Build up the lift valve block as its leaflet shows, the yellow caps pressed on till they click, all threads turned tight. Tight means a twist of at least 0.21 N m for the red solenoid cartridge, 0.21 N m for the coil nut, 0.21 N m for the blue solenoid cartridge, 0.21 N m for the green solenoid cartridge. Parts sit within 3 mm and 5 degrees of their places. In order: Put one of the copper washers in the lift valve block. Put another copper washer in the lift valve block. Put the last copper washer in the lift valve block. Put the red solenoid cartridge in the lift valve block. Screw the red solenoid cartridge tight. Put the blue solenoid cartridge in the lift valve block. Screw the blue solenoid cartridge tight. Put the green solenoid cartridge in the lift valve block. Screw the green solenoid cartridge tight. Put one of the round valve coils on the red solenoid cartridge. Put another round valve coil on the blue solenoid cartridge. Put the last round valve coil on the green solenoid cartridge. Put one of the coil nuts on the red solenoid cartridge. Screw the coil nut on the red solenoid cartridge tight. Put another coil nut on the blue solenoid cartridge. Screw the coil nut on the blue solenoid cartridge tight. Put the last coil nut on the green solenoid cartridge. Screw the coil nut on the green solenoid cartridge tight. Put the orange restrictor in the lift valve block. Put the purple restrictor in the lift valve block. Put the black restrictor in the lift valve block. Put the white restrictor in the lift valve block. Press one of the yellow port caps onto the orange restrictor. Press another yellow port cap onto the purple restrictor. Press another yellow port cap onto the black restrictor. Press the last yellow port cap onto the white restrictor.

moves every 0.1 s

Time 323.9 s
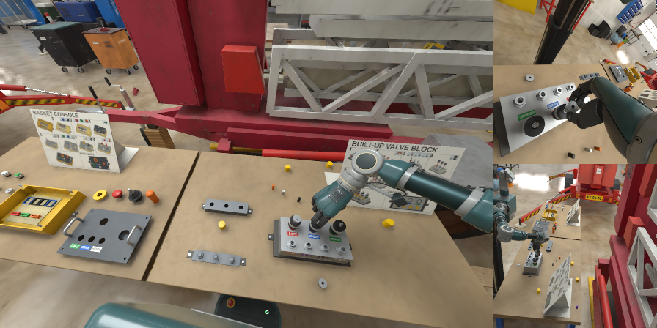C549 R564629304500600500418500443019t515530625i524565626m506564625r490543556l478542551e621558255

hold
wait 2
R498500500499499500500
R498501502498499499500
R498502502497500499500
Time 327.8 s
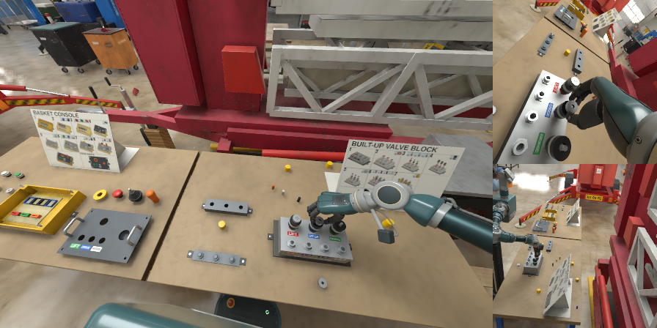C548 R564635305498600498403499523024t515528625i525567626m506566625r490543556l478542551e626557235

R497499499500447499500t499497500i500502500m500503500
R496499498500446499500t500496500i499503500m500504500r500499502l500500502e488506546
R497500498500446499500i499502499m500502500r500498506l501498505e485503547
R498500498500446499500r500498504l501497505
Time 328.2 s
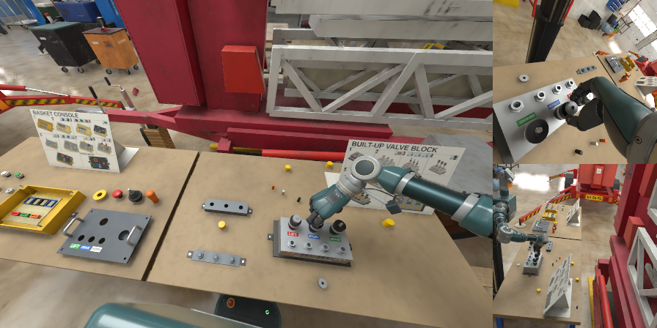C549 R564634304500600498416499446031t514524625i524570625m506569625r490541560l479541554e621560254

R498500499499446499500r500497504l500498504e480501544
R499500499500446498500r500498503l500500503
R499500499500446498500i500499500r500499503l500500502
R499500498500446498500t501503499r500501504l501500502e480497531
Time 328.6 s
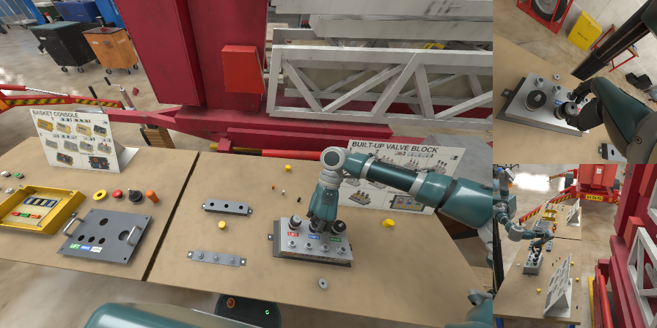C549 R564634304501600498480498402031t514524625i523569625m506569625r490539564l478539558e613560270

R500500498501446498500t501507499i500496500m500496500
R500500499501446498500t500506500i500496500e485495520
R499500499500462498500t500499500i500496500m500495500
R499500499500484499500i500496500m500495500
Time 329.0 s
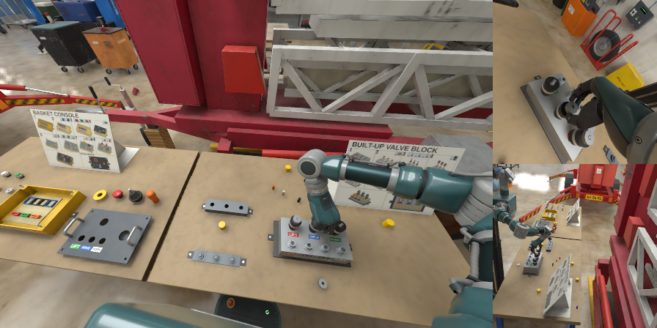C549 R564635304503600499542498409024t515527625i524566625m506565625r490540566l479539559e607558279

Ri500501500m500495500
Rt500503500i500499500m500500499
Rt501509499i500497499m500498499r500500498l500500499
R499500500500516499500t501511498i499495499m500497498r500500497l500500497
